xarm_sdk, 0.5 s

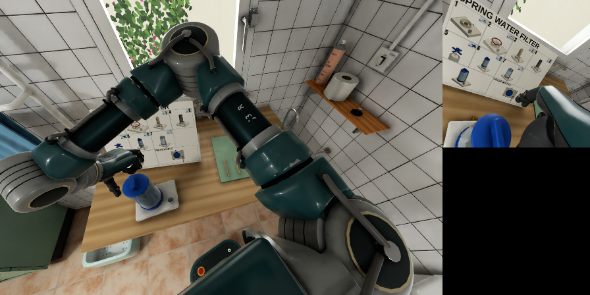R 437 100 246, 0 0 -100, 74 -67 0, 96, tips 15 -9 124, 23 104 125, 6 105 126, -10 40 66, -21 39 60. Base. Head -31 53. Camera 118 -38 657, 51 -31 -80, -51 -86 0
arm.set_servo_cartesian([437.2, 99.8, 246.0, -180.0, 0.0, 47.7])
arm.set_gripper_position(850)
arm.move_thumb(14.6, -9.4, 123.8)
arm.move_index(23.4, 104.5, 124.7)
arm.move_middle(6.0, 105.3, 125.6)
arm.move_ring(-9.9, 40.3, 66.0)
arm.move_little(-21.1, 38.9, 59.9)
base.move(0.0, 0.0, 0.0)
head.move(-31.0, 53.0)

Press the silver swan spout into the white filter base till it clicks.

arm.set_servo_cartesian([435.5, -40.4, 272.1, -181.7, 4.3, 38.5])
arm.set_gripper_position(472)
arm.move_thumb(14.8, 16.1, 124.5)
arm.move_index(23.3, 81.0, 125.5)
arm.move_middle(6.0, 81.5, 125.4)
arm.move_ring(-10.0, 40.4, 65.6)
arm.move_little(-20.8, 38.8, 60.0)
base.move(-0.2, -0.1, 0.0)
